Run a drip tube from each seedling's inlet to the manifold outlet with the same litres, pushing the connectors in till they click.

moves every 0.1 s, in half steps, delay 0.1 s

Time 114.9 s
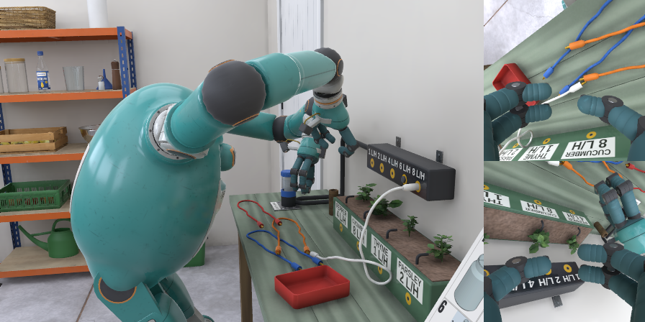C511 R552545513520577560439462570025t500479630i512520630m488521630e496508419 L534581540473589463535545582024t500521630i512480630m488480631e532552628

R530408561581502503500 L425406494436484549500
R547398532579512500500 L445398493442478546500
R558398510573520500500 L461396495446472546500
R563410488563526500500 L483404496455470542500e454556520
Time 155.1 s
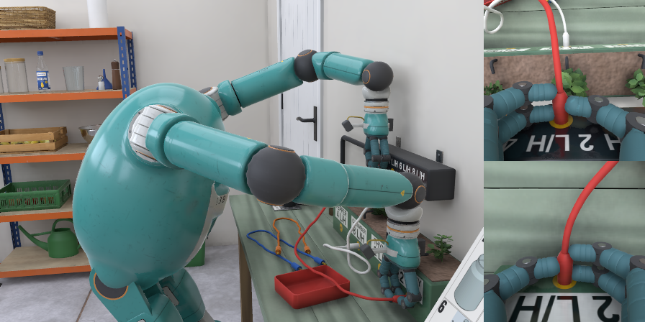C511 R575617459499600500484500599006t500488627i512511631m488512631e512541425 L581565531500600500497500600006t500509627i512486630m488485630e550500598

Rt500490503i500509500m500509500 Lt500513503i500494501m500494501
Rt500490503i500509500m500508500 Lt500512503i500494501m500494501
R498498500t500495501i500504500m500506500 L500498500t500505501i500497500
R498488498t500499500i500501500m500501500 L498488500t500501500i500499500m500499500
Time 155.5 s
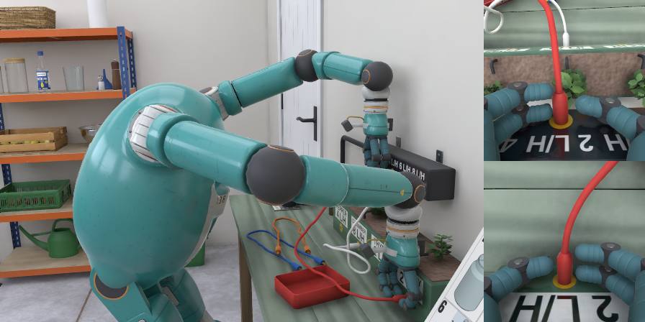C511 R574617459499600500484500599023t500479630i512519630m488519631e512541425 L581565531500600500497500600023t500521630i512481631m488480630e550500598

R494474499 L492474499
R484454498t500501500 L480456499t500499500m500501500
R473440498m500499500e488484487 L469446496e484464504
R467440496499506494500e468462472 L463456497500504498500
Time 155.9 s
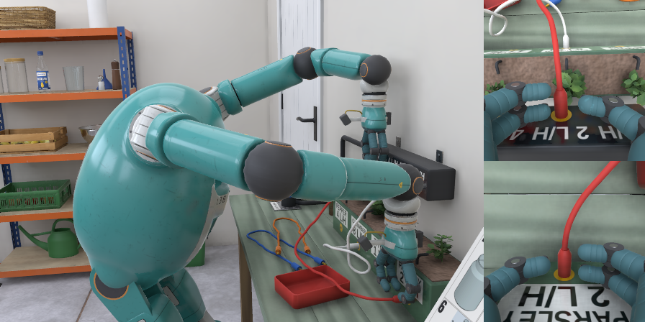C511 R573611459499600500484500599026t500478630i512521630m488521631e510538423 L579560531499600500497500600025t500522630i512480631m488479631e549498599

R463448495500512486500 L460472499497510494500
R463454497499518478500 L450486515490520483500
R466452503498522468500 L439488530484532470500
R463446511498530458500 L436494547483542462500e466472607
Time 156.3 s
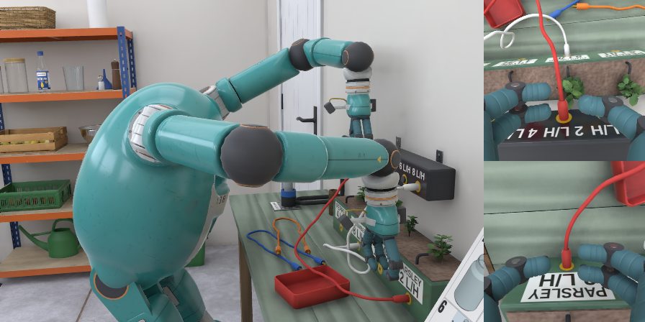C511 R565599458509600499492502600025t500478630i512521630m488520631e501530416 L570553531506600496505503600025t500521630i512480631m488480631e545491605

R462436519503540449500 L436500553484548458500e460480610
R465430525509548450500 L441504556490554459500e459490600
R470426530519554459500 L445504558501560464500
R476424533527558476500 L451506557517560480500
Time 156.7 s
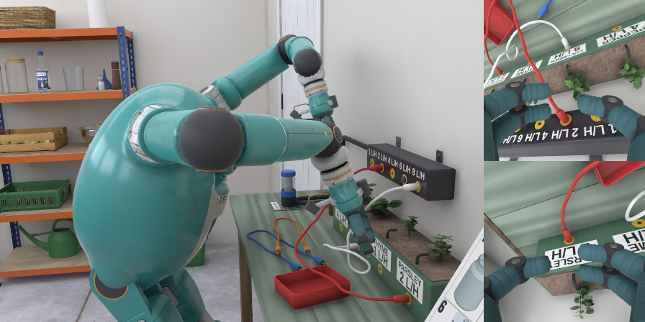C511 R558585462542590493521498598025t500478630i512521630m488520631e487523409 L558552541531593479541507591025t500521630i512480631m488480631e537487628

R480424535535560489500 L455508554530560496500
R482424535540560497500 L459512552533560506500
R481426537544560498500 L460520550534560512500
R482428547544560500500e520476513 L462532547535560520500e503510508
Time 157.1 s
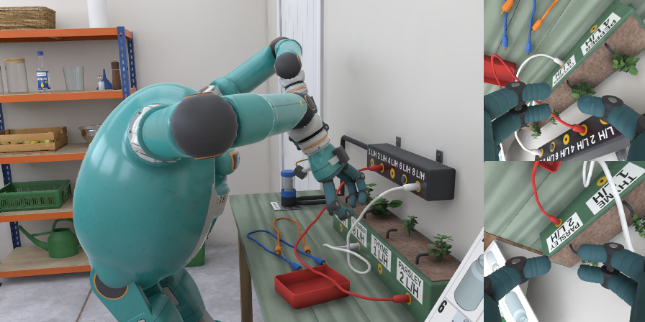C511 R553569469550586493559472576025t500478630i512520630m488520631e486518409 L547554553528594481577490563025t500521630i512480631m488480631e532488639

R486440558544560500500e537480519 L467546543532560526500e512516496
R496466575549560502500 L473570536526560525500
R504496588551556503500 L479594527519558522500
R513528595547550502500 L488612516512540513500
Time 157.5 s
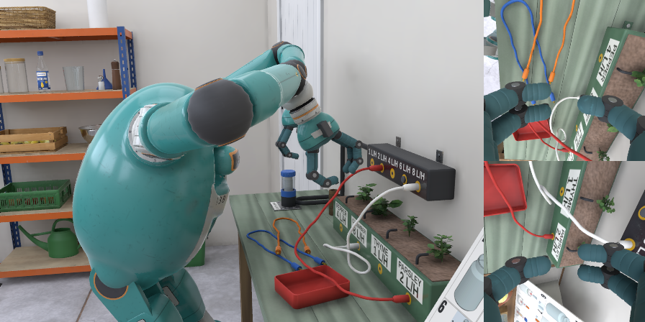C511 R550556482549587501583453530025t500478630i512520630m488520631e494515413 L539565563507600495598494520025t500521630i512480631m488480631e535493639

R518552590538544499500 L495622505503518506500e538556479
R515552567526532497500 L496626501
R510534541514516496500 L497622494
R503518520506506497500 L501606476
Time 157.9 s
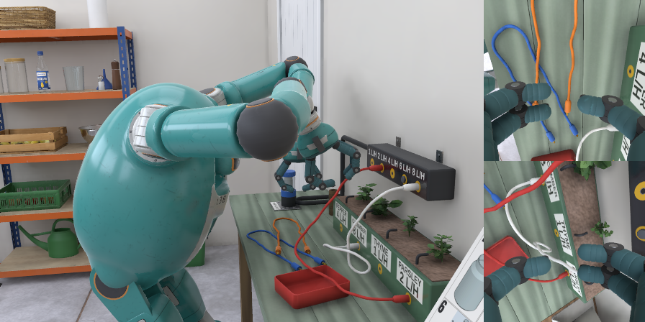C511 R554565501551585510586450489025t500478630i512520630m488520631e510524422 L538591566499600500600501501025t500521630i512480631m488480631e543506635

L506584453
L508560422500500500500e537544412
L509540404e533534397
L507526418e521524418
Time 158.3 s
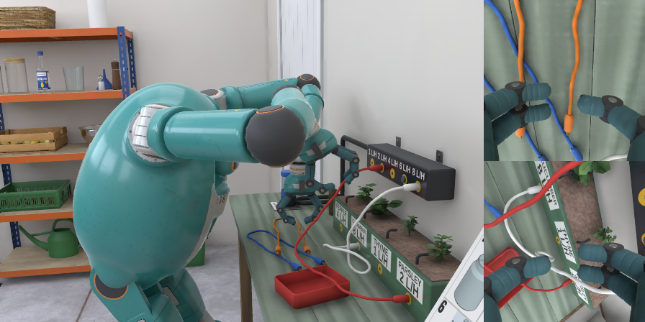C511 R554567503553584510585449485025t500478630i512520630m488520631e512526424 L539611556500600500600500501025t500521630i512480631m488480631e551519621

L505516449
L505504475
hold
hold
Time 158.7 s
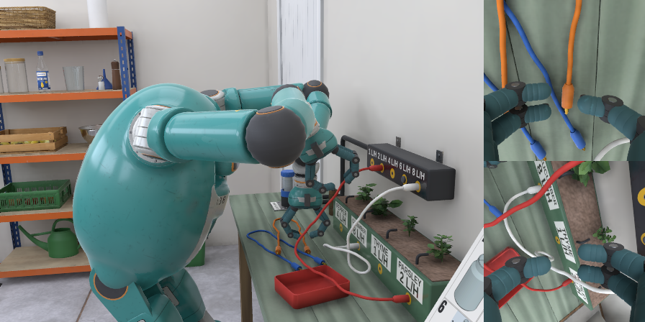C511 R554567503553584510585449485025t500478630i512520630m488520631e512526424 L540614543500600501600500501025t500521630i512480631m488480631e554523608

hold
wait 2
L500500502
hold
hold
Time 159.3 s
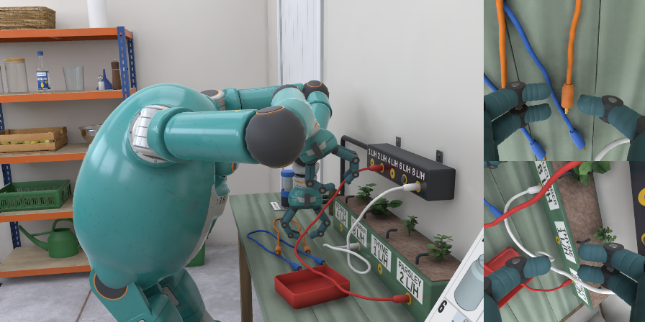C511 R554567503553584510585449485025t500478630i512520630m488520631e512526424 L540614543500600500600500501025t500521630i512480631m488480631e554523609

hold
L502508500499500504500
L504516497499500510500
L505524495500502516500
L507530491500502518500
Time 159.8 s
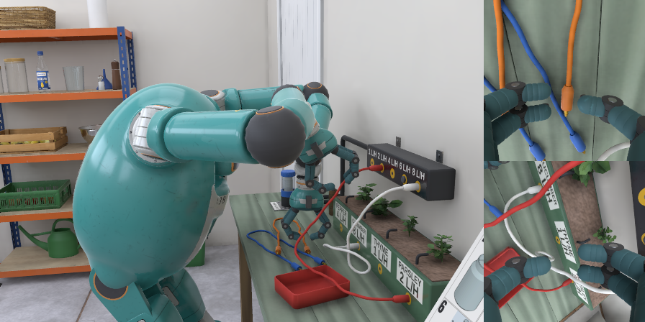C511 R554567503553584510585449485025t500478630i512520630m488520631e512526424 L540616543496600500600504501025t500521630i512480631m488480631e555525609

L505532491500500512500
L503528492t500496500i500504500m500504500
L501520496t500495500i500505500m500505500
L500512498i500505500m500505500
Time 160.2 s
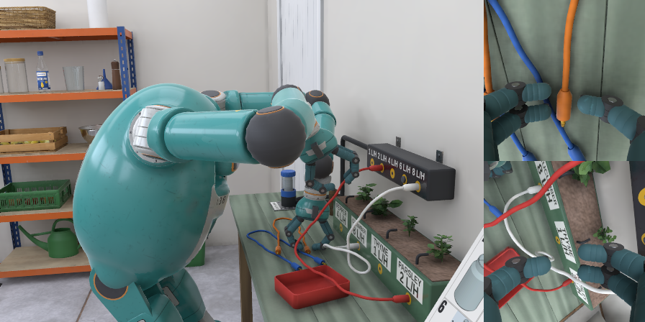C511 R554567503553584510585449485025t500478630i512520630m488520631e512526424 L541623541487599500599513500023t500521630i512480631m488481631e555531608

Lt500497500i500505500m500500501
L500508500i500505500m500500501
Lt500498501i500505500m500499501
Lt500498501i500505500
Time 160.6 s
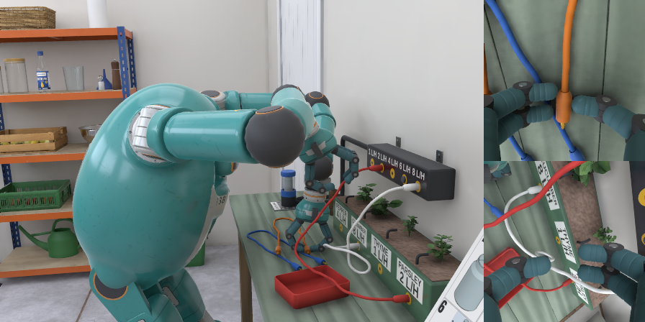C511 R554567503553584510585449485025t500478630i512520630m488520631e512526424 L541623541488599500599512500014t500515629i512486631m488482630e555532608

Lt500502501i500501500m500500501
L500508500t500496498i500505497m500505499
Lt500490494i500510494m500510496
Lt500487492i500512493m500512495
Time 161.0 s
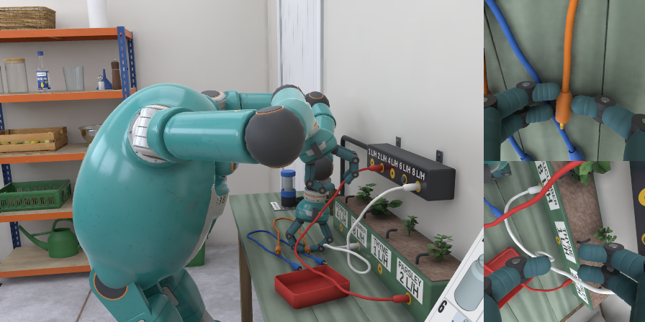C511 R554567503553584510585449485025t500478630i512520630m488520631e512526424 L541623541488599500599512500012t500515629i512488631m488482629e555532608

Li500512493m500511496
Lt500489494
hold
R502500500 Lm500510497
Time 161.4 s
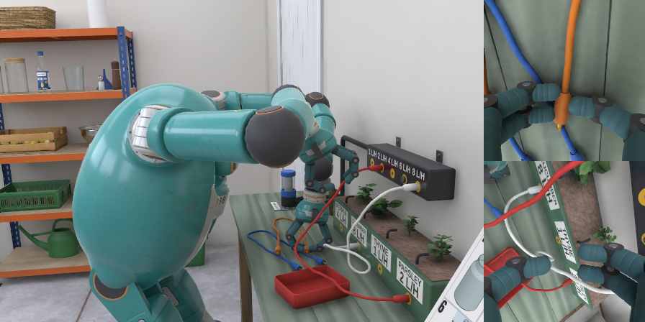C511 R554567503553584510585449485025t500478630i512520630m488520631e512526424 L541624541487599500599513500008t500512627i512489630m488485628e555532607

Li500513493
hold
hold
hold
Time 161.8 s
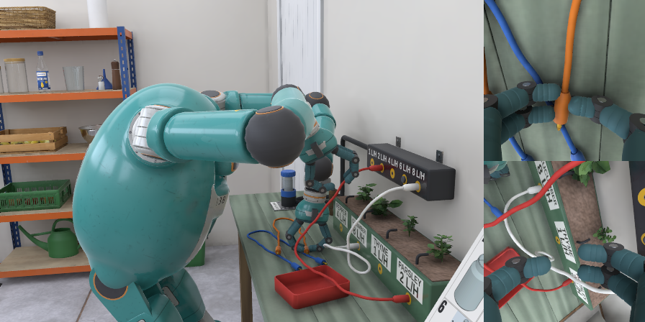C511 R554567503553584510585449485025t500478630i512520630m488520631e512526424 L541624541487599500599513500008t500512627i512489630m488485628e555532607

hold
L504494501
L504478501
L500454500t500488493m500510496
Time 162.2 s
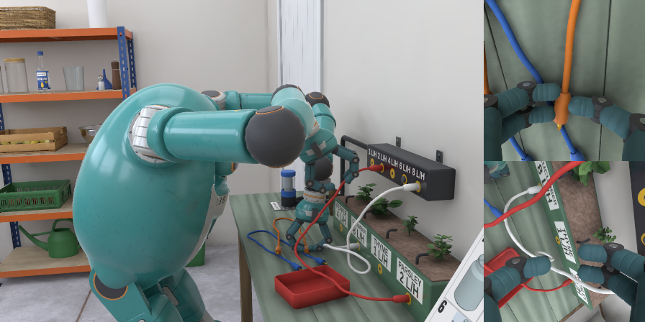C511 R554567503553584510585449485025t500478630i512520630m488520631e512526424 L541623541488599500599512500007t500512627i512489630m488486629e555532608

L499436506e496452513
L493436525
R498500502 L487448550
R491492511500500502500 L478472578
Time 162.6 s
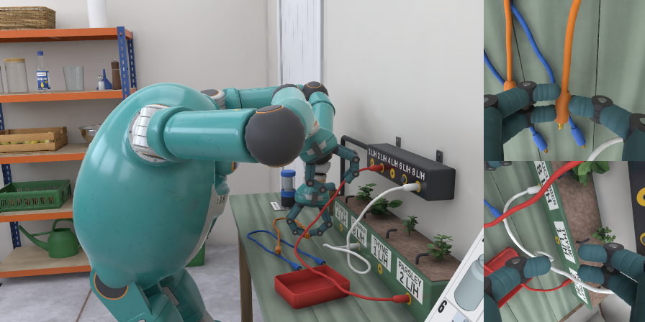C511 R554566503553584510585449485025t500478630i512520630m488520631e512526424 L541611543488599500599512500007t500512628i512489630m488486629e554523612

R481476523501500504500 L476482592500502500500
R463456543501500510500 L478468576e472468574
R448444561504498514500 L482440549e471452554
R437460573506496517500 L489410524e472442532
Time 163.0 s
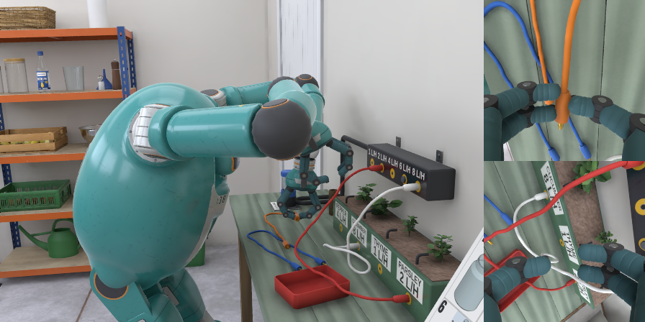C511 R550562508550586511586452485025t500478630i512520630m488520631e516523428 L536605560488599499599512499007t500512628i512489631m488486629e549517629

R433488576509496519500e545480563 L495386507502500500500e473434522
R437532571509498519500 L496376501502498498500e472434516
R444568564505498520500 L498374502501494492500i500514492m500510495e464434519
R455598554499498524500 L510390513499486480500e455436528
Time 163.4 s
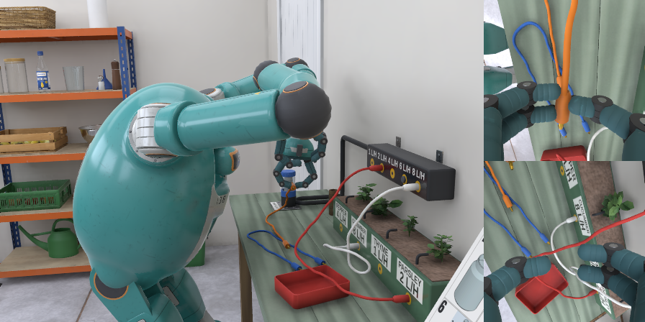C511 R536559524538591517592464485025t500478630i512520630m488520631e526518442 L534581563489599499599511500007t500512628i512489631m488486629e542503635

R464608545493498525500 L526412525496476470500
R467608543487498526500 L552448541491466463500
R469610540482500529500 L572492557487458463500
R476598533480500529500 L585526563486452468500
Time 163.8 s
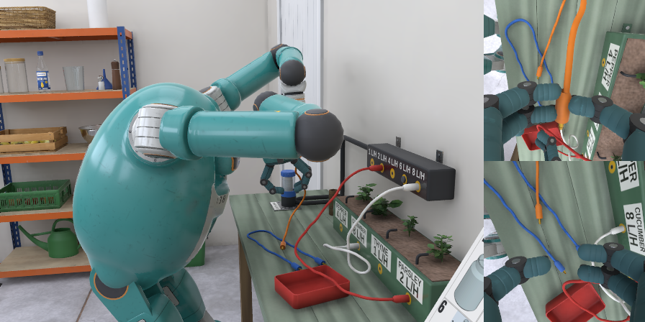C511 R527582535520597513597482487025t500478630i512520630m488520631e533532456 L540562568510599495598491517007t500512628i512489631m488487629e531494645

R483584524483500524500 L591546564484448470500
R488570516490500517500 L591554564486448470500
R489564512495500511500 L589556565487450465500
R493558507 L587554563487458465500
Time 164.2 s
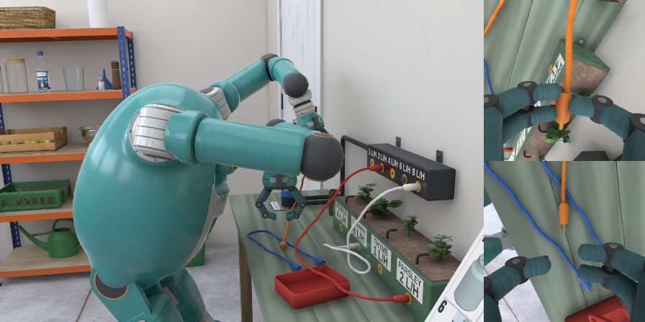C511 R523601541502600501599498488025t500478630i512520630m488520631e536544467 L560570582535593493580474554007t500512628i512489631m488487629e523501658

R496554503 L580552558486468470500
R500540500 L562540544491480477500e490522515
R500526500 L540526527494490489500e495508507
R500512500 L520510511497496494500
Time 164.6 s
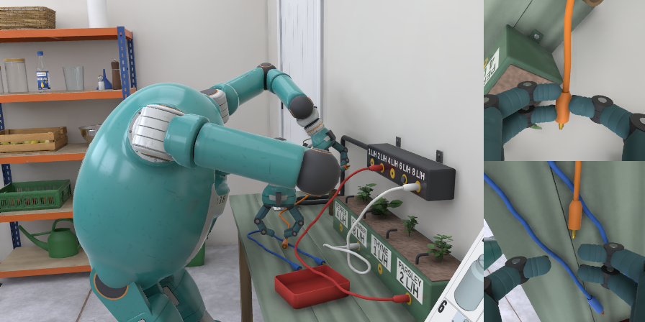C511 R522612541500600500599500488025t500478630i512520630m488520631e534551468 L577580595556583497558464574007t500512628i512489631m488487629e520508664

hold
hold
hold
hold
hold
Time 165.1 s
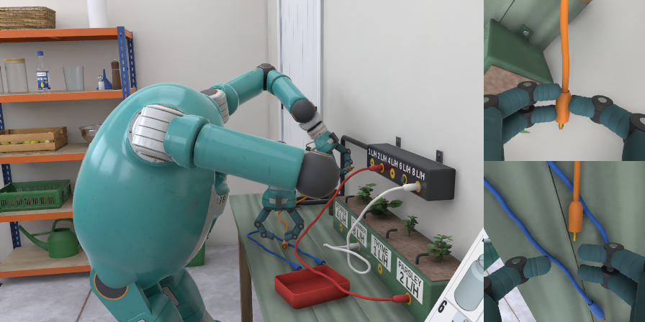C511 R522614541500600500599500488025t500478630i512520630m488520631e534552469 L580582597558581497555464575007t500512628i512489631m488487629e520509664

hold
L500502498
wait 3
R503500506500500498500
R506502513
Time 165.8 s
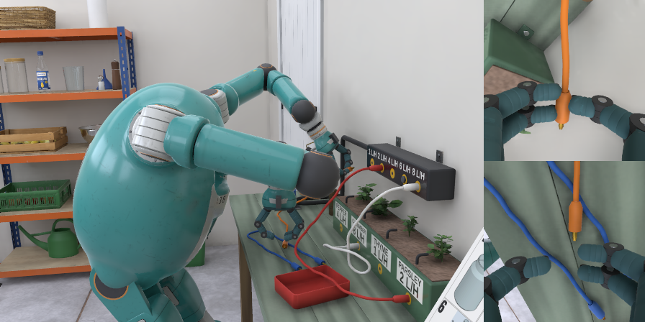C511 R522614541500600500599500488025t500478630i512520630m488520631e534552468 L580582596558581497555464575007t500512628i512489631m488487629e520509664

R512504527499502492500
R517506538498504488500e508494545
R517510540498506486500
R517516534498506486500
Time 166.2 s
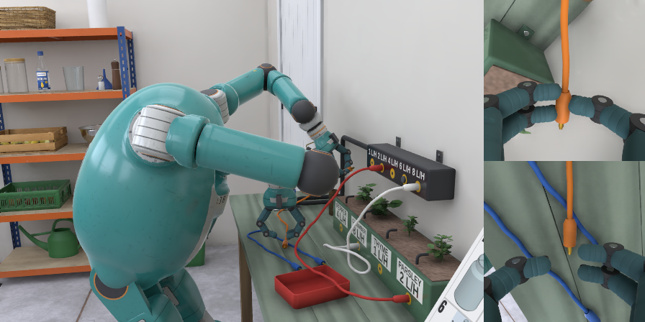C511 R524615547505600499599495486025t500478630i512520630m488520631e535552475 L580582596558581497555464575007t500512628i512489631m488487629e520509664

R511522521499504490500
R503526508
R500526498
R499524496t500504500i500496500m500496500
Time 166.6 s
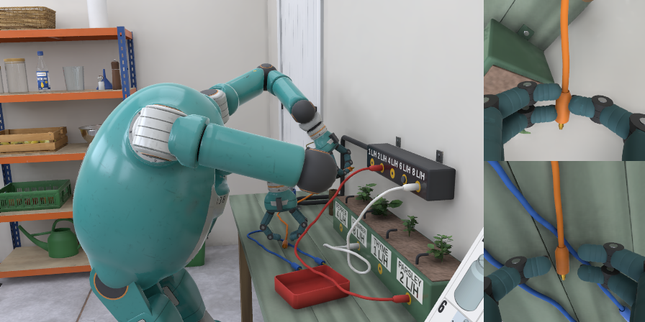C511 R527619552512599498598488483025t500478630i512520630m488520631e535554481 L580582596558581497555464575007t500512628i512489631m488487629e520509664

R500518498t500505500i500495500m500495500
R500512500i500495500m500495500
Rt500503500i500495500m500500501
Rt500502500i500495500m500501500
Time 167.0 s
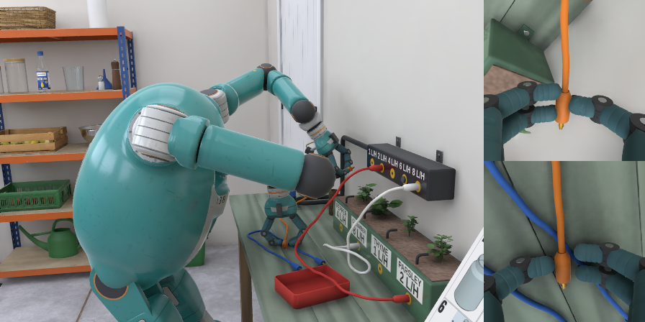C511 R527622551512599498598487483017t500483629i512516630m488518630e535556480 L580582596558581497555464575007t500512628i512489631m488487629e520509664

Rt500503500i500495500
Rt500503500i500495500
R498506500t500498500i500499500m500501501
Rt500502498i500496498m500497499
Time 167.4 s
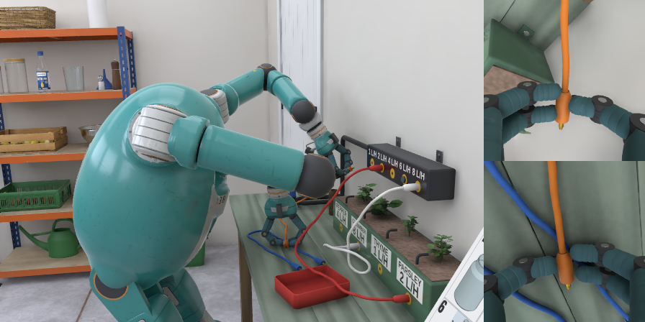C511 R527623551512599498598487483013t500486629i512513631m488518629e535556480 L580582596558581497555464575007t500512628i512489631m488487629e520509664

Rt500508495i500491496m500493498
Rt500513492i500487493m500488495
Rt500512493i500488494
hold
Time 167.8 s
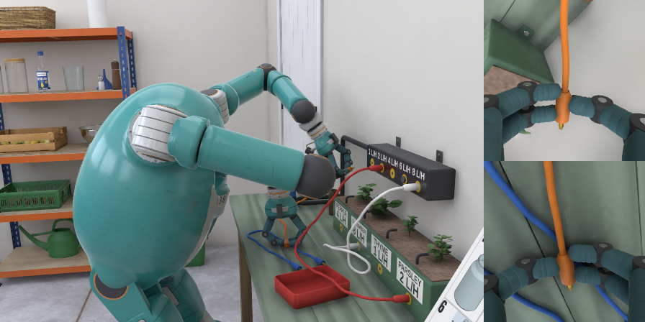C511 R527623551513599498598487483009t500488627i512511630m488516628e534556480 L580582596558581497555464575007t500512628i512489631m488487629e520509664

hold
Ri500488494
Rm500489496
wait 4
R496492501 L498492498
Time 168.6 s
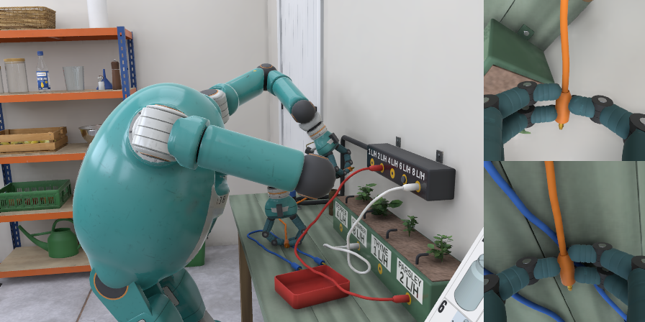C511 R527623551513599498598487483008t500489627i512511630m488516628e534556480 L580582596558581497555464575007t500512628i512489631m488487629e520509664

R496478501 L496484497500498502500
R500454500 L491470493499496504500
R502432498502498498500e511456494 L487456490495494505500
R503416496509490493500t500512494i500487494 L482442488491490507500
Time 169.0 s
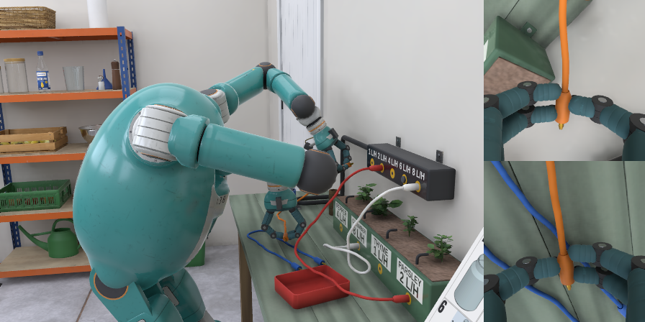C511 R527616551512599498598488484007t500489627i512511630m488515629e535554480 L578577595556582497554466576007t500512628i512489631m488487629e519508664

R503406494518482485500 L478432485489486508500
R507394489529472474500 L475430477485482506500
R509384489534464465500 L472434469480478505500
R511378488524458465500t500511493i500488493m500490496e493424434 L468444460476476505500
